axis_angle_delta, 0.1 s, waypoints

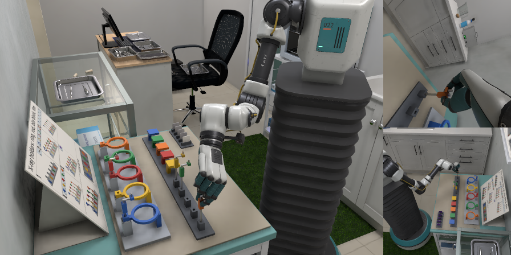R 597 -277 120, 34 -37 -86, 77 64 4, 1, tips 15 36 124, 17 59 125, 7 44 66, -9 40 58, -21 39 53. Base. Camera 1221 -101 686, -84 -27 -48, -30 95 -1

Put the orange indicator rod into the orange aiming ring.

position: 0.1 -0.1 2.1; rotation: 0.75 0.67 0.00 0.5; gripper: 0.0; thumb: 0.1 1.1 -0.4; index: 0.1 -1.1 -0.4; middle: 0.0 0.1 -0.3; ring: 0.0 0.1 -0.1; little: 0.0 0.1 -0.1
base: 0.0 0.1 0.0
